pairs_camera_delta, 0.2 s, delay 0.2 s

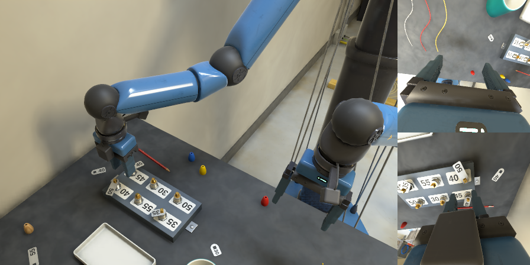R -194 88 885, 3 68 73, -83 -39 40, 36. L 205 152 685, -21 76 62, -85 -45 27, 94. Camera 1602, 0 -73 -68

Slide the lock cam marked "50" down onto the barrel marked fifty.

R: position x=-26 y=+28 z=-29 rotation rx=+1.6 ry=-10.3 rz=-10.9 | L: position x=+0 y=+0 z=+0
